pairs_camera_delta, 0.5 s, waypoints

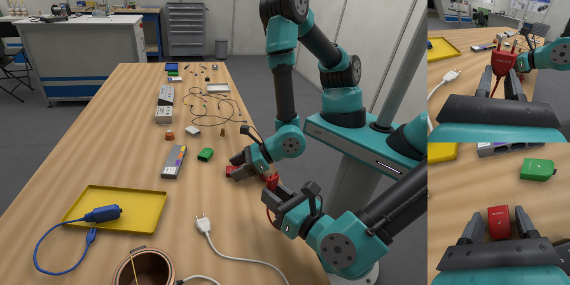R 69 84 785, -82 46 34, 4 -55 83, 60. L 138 120 582, -59 -45 67, 81 -31 50, 26. Camera 1324, 2 -83 -55

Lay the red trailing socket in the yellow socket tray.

R: position x=+0 y=+0 z=+0 grip=-59 | L: grip=-25
